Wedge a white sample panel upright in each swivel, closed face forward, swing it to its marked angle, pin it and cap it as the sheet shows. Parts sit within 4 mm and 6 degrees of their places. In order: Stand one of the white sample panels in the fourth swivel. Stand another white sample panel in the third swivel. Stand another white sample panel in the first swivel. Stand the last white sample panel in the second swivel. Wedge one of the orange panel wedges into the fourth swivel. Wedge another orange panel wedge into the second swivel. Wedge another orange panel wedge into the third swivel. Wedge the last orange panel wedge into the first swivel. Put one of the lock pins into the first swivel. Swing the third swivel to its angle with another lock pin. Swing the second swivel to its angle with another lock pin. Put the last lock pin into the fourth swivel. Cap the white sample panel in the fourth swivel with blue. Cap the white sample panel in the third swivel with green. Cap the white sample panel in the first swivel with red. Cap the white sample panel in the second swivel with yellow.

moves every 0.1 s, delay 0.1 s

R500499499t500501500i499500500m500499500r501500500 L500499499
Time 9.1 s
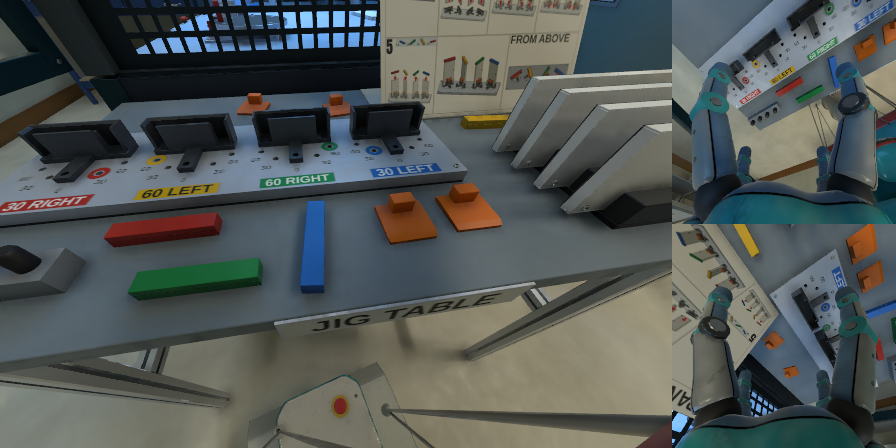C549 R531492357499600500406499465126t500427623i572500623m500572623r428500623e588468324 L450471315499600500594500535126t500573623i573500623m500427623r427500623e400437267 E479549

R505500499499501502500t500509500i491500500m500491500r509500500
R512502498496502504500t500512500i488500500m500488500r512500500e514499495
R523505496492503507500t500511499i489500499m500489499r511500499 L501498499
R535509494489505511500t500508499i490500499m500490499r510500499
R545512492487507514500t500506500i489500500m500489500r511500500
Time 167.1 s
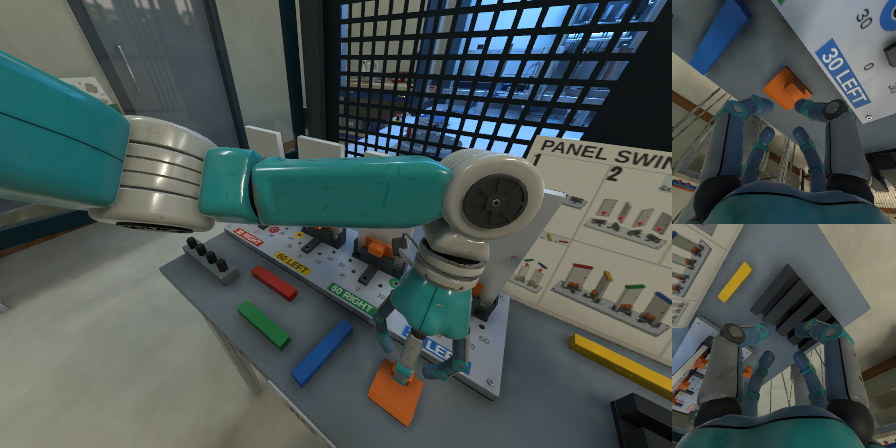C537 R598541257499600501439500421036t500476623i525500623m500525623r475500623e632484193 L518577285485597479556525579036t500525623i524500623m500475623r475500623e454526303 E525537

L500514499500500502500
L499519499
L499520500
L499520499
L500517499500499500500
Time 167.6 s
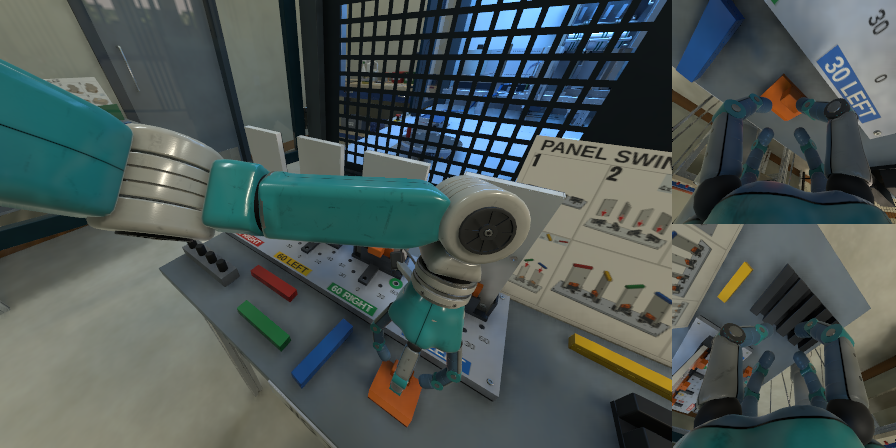C537 R598541257499600501439500421036t500476623i525500623m500525623r475500623e632484193 L518586285484596479555526579040t500527623i526500623m500473623r474500623e455528300 E525537

L500512499
L500507500500500500500
hold
hold
L500499499
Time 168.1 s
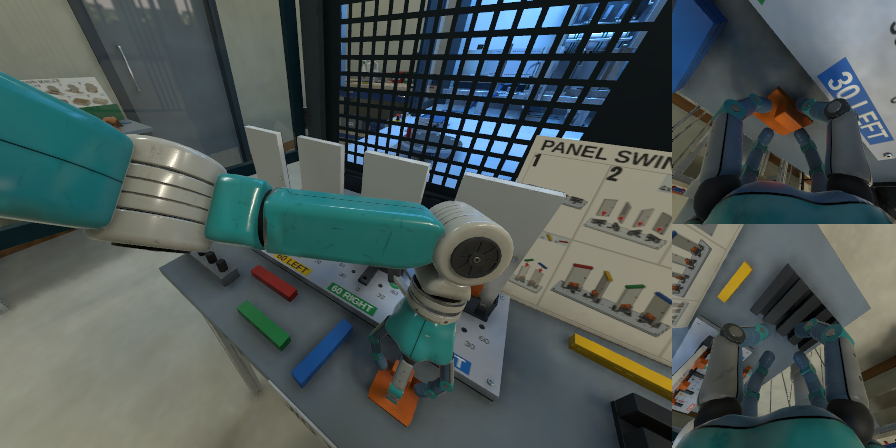C537 R598541257499600501439500421036t500476623i525500623m500525623r475500623e632484193 L518591285483596479555527579040t500527623i526500623m500473623r474500623e455529299 E525537

hold
hold
hold
Lt500495500i495500500m500505500r505500500
hold
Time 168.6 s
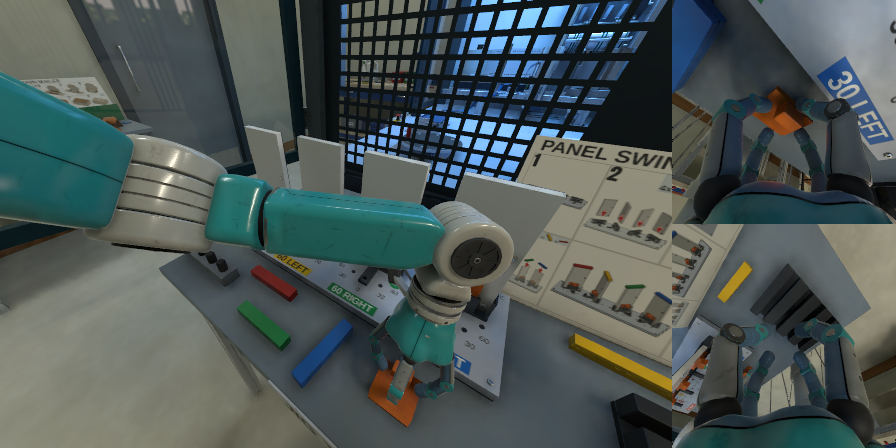C537 R598541257499600501439500421036t500476623i525500623m500525623r475500623e632484193 L518591285483596479555527579040t500527623i526500623m500473623r474500623e455529299 E525537

Lt500495500m500505500r505500500
Lt500495500i495500500m500505500r505500500
Lt500495500i495500500m500505500r505500500
Lt500495500i495500500m500505500r505500500
Lt500498500i499500500m500505500r501500500
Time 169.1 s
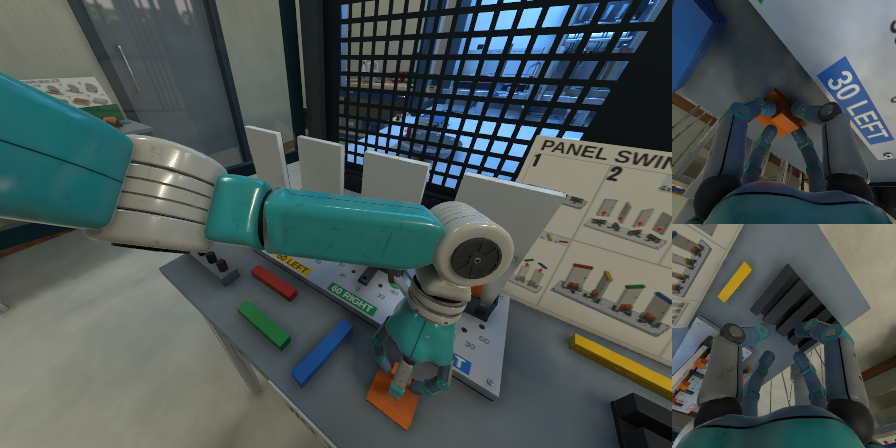C537 R598541257499600501439500421036t500476623i525500623m500525623r475500623e632484193 L518591285483596479555527579024t500519624i520500623m500481623r480500624e455529299 E525537

Lt500500499m500505500
Li500500499m500505500
Lm500506499
Lm500506500
Lm500505500
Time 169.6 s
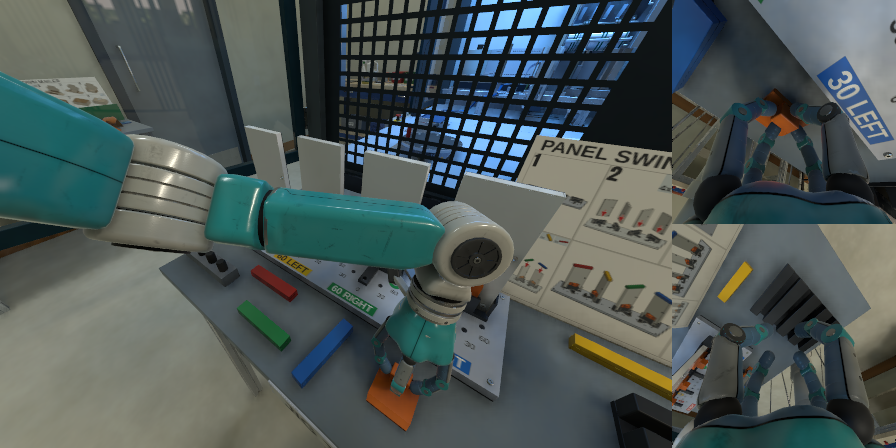C537 R598541257499600501439500421036t500476623i525500623m500525623r475500623e632484193 L518591285483596479555527579018t500519623i520500623m500488623r480500624e455529299 E525537

Lt500489495i483500492m500516490r519500491
Lt500477486i468500479m500530475r534500477
Lt500470478i460500466m500537461r541500464
Li461500467m500536464r540500465
L499495499i461500468
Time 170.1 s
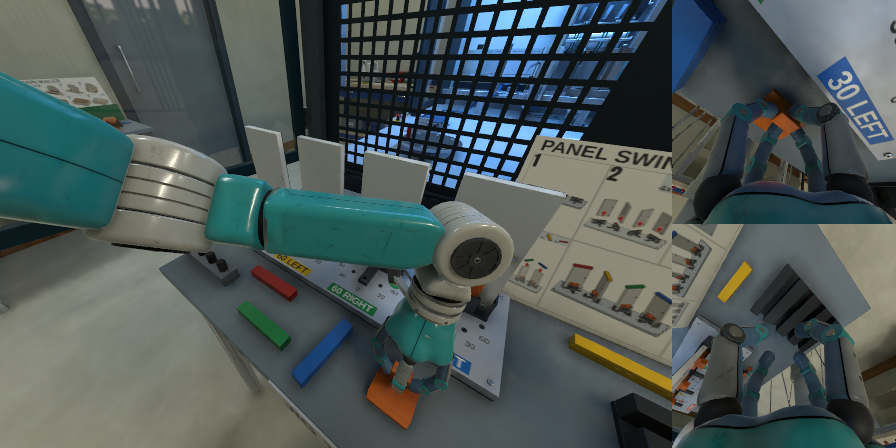C537 R598541257499600501439500421036t500476623i525500623m500525623r475500623e632484193 L518591285483596479555527579011t500516622i518500622m500491622r483500622e455529299 E525537

L499488499t500472480
L498481502505500498500
L495477507513499495500
L488476516521497493500
L480478529527495492500
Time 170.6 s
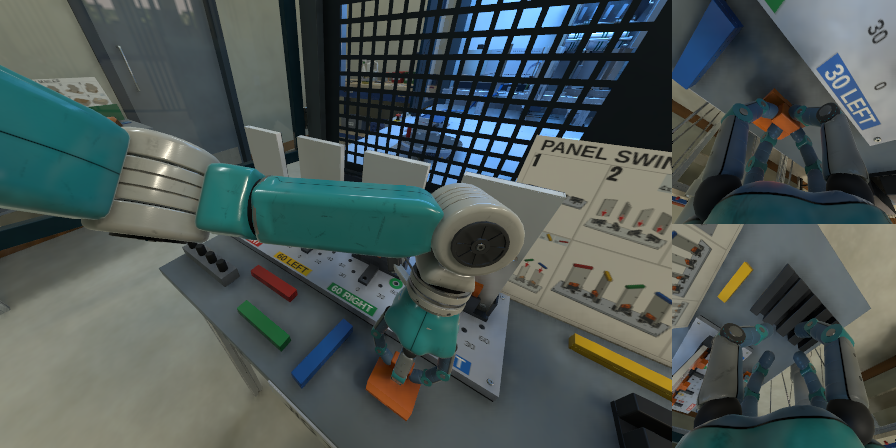C537 R598542257499600501439500421036t500476623i525500623m500525623r475500623e632484193 L517583287489599492555513582011t500516622i518500622m500491622r483500622e450527304 E525537

L474481538529494490500
L471484542529494489500e461494515
L469486542527494489500
L468488542526495490500
L468490543525495490500
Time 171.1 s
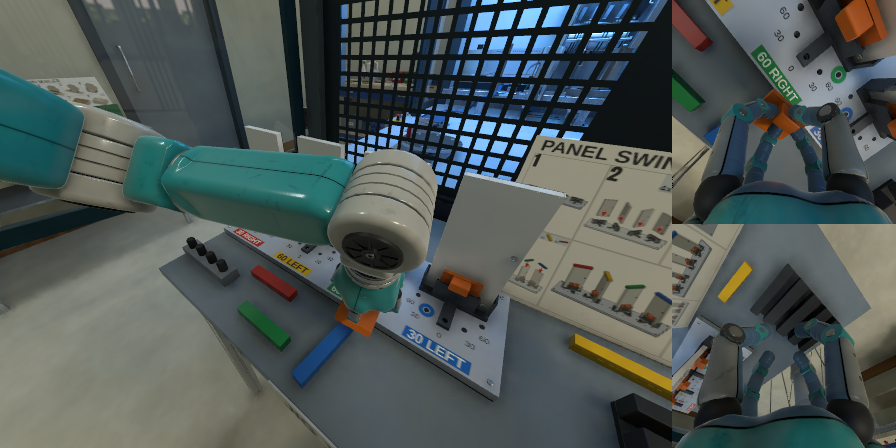C537 R598542257499600501439500421036t500476623i525500623m500525623r475500623e632484193 L503574310506591542543460581011t500516622i518500622m500491622r483500622e429523313 E525537

L467492543524496489500
L465494541523498489500
L463495540523499490500
L462495540522500490500
L462495540521501490500
